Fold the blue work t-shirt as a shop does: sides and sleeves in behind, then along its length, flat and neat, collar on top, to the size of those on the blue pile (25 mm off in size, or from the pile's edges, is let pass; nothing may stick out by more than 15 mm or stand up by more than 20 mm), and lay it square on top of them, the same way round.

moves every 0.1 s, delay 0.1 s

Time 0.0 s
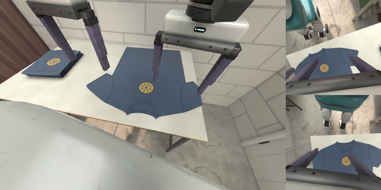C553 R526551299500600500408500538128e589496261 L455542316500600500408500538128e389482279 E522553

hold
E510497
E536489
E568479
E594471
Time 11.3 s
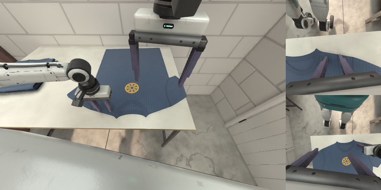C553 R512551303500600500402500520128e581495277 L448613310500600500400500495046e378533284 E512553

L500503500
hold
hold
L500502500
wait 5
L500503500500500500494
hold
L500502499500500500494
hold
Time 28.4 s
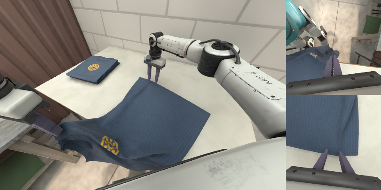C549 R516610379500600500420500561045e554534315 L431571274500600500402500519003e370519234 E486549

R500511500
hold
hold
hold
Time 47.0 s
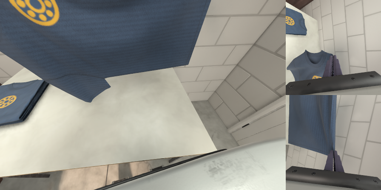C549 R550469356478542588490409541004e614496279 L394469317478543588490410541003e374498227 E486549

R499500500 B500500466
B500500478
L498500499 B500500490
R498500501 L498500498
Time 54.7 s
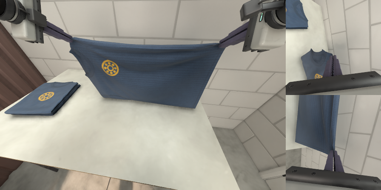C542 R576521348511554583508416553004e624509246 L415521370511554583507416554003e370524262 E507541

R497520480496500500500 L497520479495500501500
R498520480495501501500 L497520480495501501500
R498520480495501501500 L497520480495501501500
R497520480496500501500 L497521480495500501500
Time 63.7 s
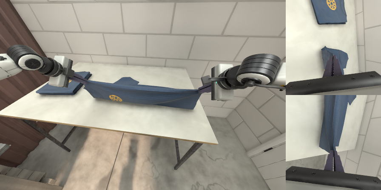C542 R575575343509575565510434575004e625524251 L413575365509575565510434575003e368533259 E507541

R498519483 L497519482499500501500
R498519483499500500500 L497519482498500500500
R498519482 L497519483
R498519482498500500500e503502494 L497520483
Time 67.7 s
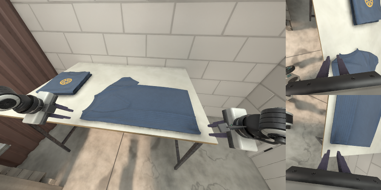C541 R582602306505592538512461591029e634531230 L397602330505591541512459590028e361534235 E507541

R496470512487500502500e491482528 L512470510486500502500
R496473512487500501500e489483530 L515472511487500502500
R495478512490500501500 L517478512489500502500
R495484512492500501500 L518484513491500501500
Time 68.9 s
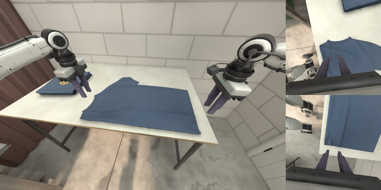C542 R575582320500600504514496599036e620519258 L425581349501600504514496599035e385531284 E507541

R494498508496500500500 L525498517496500501500
R496499506497500500500 L519499512
R497500503 L510500506499500500500
L503500502
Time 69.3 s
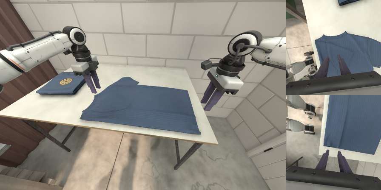C542 R573581323500600499514501599036e616518262 L433581354500600499514501599035e395529292 E507541

hold
hold
B501500500
B509500503
L500500500 B523500508
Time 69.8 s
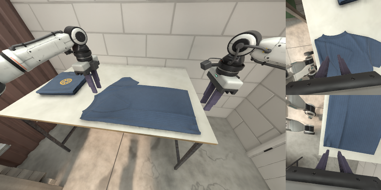C541 R573581323500600500514500599036e616519264 L434581354500600500514500599035e395529293 E507541

B538500513
B548501517
B554501519
R500500500 B554501519
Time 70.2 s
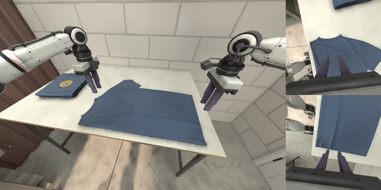C542 R573581323500600500514500599036e616519266 L433581354500600500514500599035e395529294 E507541

B547501516
B536501512
B521500508
B508500500
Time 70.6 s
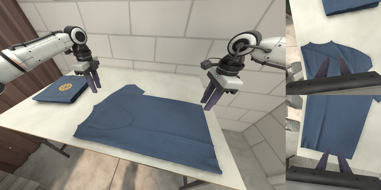C542 R573581323500600499514501599036e616518263 L434581354500600499514501599035e395529292 E507541

B504500486
B509500469
R502501501 L502501501 B516499453
R502502501 L502501502 B521499442
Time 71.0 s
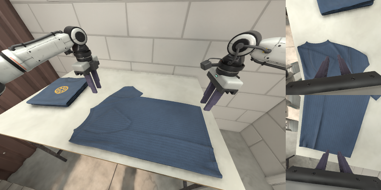C541 R573581323500600500514500599036e618519261 L434581354500600500514500599035e397529295 E507541

L502500501 B524499436
B524499437
R500500500 B521499443
B517499455
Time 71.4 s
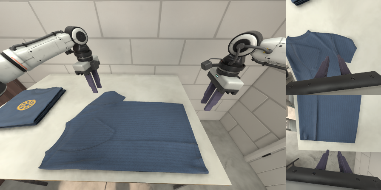C542 R573581323500600500514500599036e618519260 L434581354500600499514501599035e398529295 E507541

L499499499 B511499470
R499499500 B504500488
R498499500 L498500499
hold
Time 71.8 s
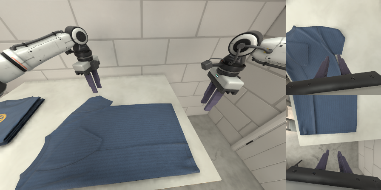C542 R573581323500600500514500599036e616519262 L434581354500600499514501599035e395529291 E507541

L499500500
hold
hold
hold
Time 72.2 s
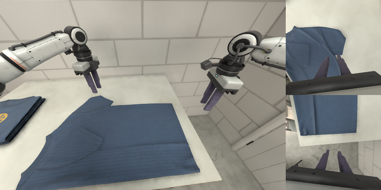C542 R573581323500600500514500599036e616519262 L433581354500600500514500599035e395529292 E507541

R494502506500499500500 L495502503500499500500
R487505514500497500500 L490505506500497500503
R480509522500495500500 L484509510500495500500
R477512526500494500500 L480513513500494500500
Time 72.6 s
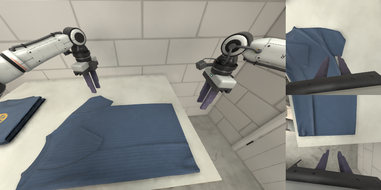C542 R568583328500600500509500600036e611519268 L429583357500600500510500600038e395530292 E507541

R476515527500494500500 L480515513500494500500
R477517526501494500500 L481517513500494500500
R478519525501494500500 L481519512501494500500
R479520524501494500500 L483520512501493500500
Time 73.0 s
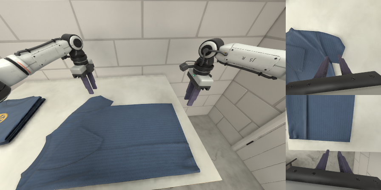C542 R559589338500600499501501600036e602522276 L422589362500600499502501600038e396532292 E507541

R481521523501493500500 L484521511500493501500
R482522522501493500500 L485523511500494501500
R483524521501495500500 L485524511501495500500
R484526521501497500500 L485526511501497500500
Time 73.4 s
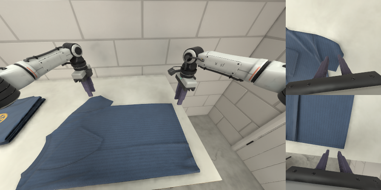C542 R550599348500600499491501600036e590527283 L415599367500600499492501600038e398536294 E507541

R487529517 L489529509
R491531512 L493530507
R496527506 L496526504
R499520502 L499519501
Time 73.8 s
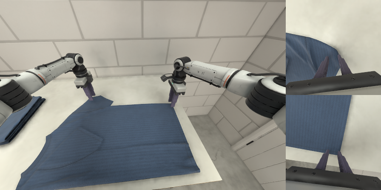C542 R545613355500600500490500599036e578536288 L410613370500600500490500600038e402542295 E507541

R500511500 L500510500
L500503500500499500500
hold
hold
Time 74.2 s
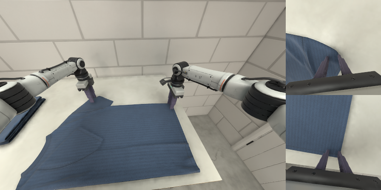C542 R545616355500600500490500599036e578537288 L410616370500600500489500599038e403543296 E507541

R500500500
R500501500 L500501500
L500502500
R500501500 L500503500
R500502500 L500503500
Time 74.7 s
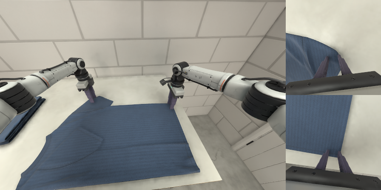C542 R545616355500600500490500599036e578538288 L410616370500600500489500599038e403544296 E507541

L500503500
R500501500 L500503500
hold
R500501500 L500502500
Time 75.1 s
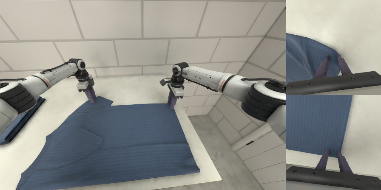C542 R545617355500600500490500599036e578538288 L410617370500600500489500599038e403544296 E507541

R500502500
L500502500
L500503500
R500501501
hold
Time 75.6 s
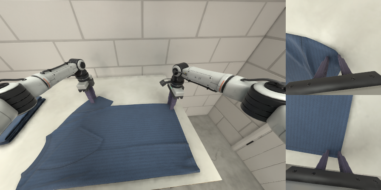C541 R545617355500600500490500599036e577538288 L410617370500600500489500599038e403544296 E507541

hold
R500501500
R500502500
hold
L500504499
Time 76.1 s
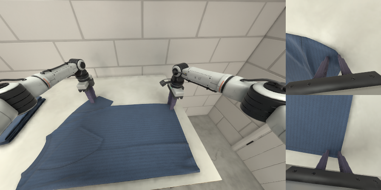C541 R545618355500600500490500599036e577538288 L410617370500600500489500599038e403544296 E507541

R500502500
L500503500
hold
hold
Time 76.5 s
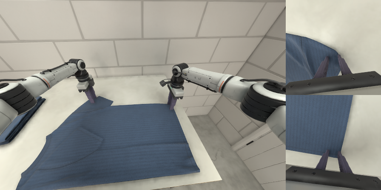C541 R545618355500600500490500599036e577539288 L410617371500600500489500599038e403544296 E507541

R500502500499500500494 L500503499500500500494
R500502499 L500503498
R500502498500500500490 L500503497499500500490
R500502497 L500504496
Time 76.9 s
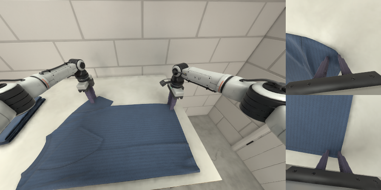C541 R545618355500600500490500599026e578538288 L410617370500600501489499599028e402544295 E507541

R501502497500500500496 L500504496499500500494
R501503497 L500504496
R501503498500500500495 L500504496499500500495
R500502497 L500504495
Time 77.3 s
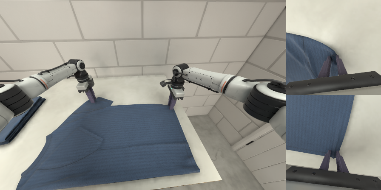C541 R545618354500600500490500599017e579538288 L411617369500600501489499599018e401545295 E507541

R500502497499500500496 L500504495499500501495
R501503498 L499504496
R501503497500500500493 L499505495499500500493
R501503495500500500493 L500505494499500500493
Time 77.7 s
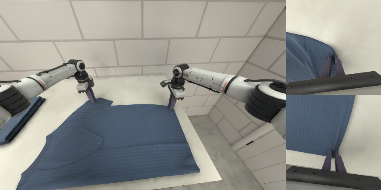C541 R545618352500600500490500599005e581538287 L411617368500600501489499599005e398545293 E507541

R500503496 L500504495
R500503498
L499505498
hold
hold
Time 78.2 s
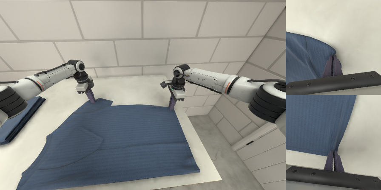C541 R545618351500600500490500599005e582538287 L411617367500600501489499599005e397545293 E507541

hold
R500501499501500500500 L499499496501500500500
R500498498503500500500 L499492494502500500500
R501495497505500500500 L499482492504500501500
R501493497506500501500 L500475491506500501500
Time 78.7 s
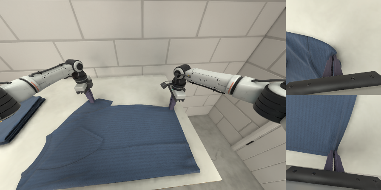C542 R546617350500600504490496599005e586536285 L411614364499600504490496599005e392543289 E507541

R501492497506500501500 L500474488506500501500
R500492496506500501500 L501476487506500500500
R500493495507500501500 L501477485506500500500
R501494494507500501500 L501478482506500501500
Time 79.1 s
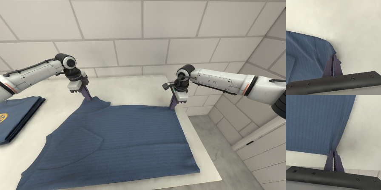C542 R546613349498599515490485598005e594534282 L411603359498599515490485598005e382540280 E507541

R501495494506500501500 L502479480506500501500
R501496493506500501500 L502480479506500500500
R501496493506500500500 L502482478506501500500
R501496493507500500500 L502484477506501500500
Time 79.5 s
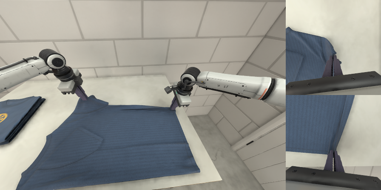C542 R546611346498597524490476596005e601532278 L412594349497597525490475596005e374538270 E507541

R501497493507500501500 L502486477506500500500
R501497492506500501500 L503488476506500500500
R501497492506500501500 L503489475506500501500
R501498492507500501500 L502489474506500501500
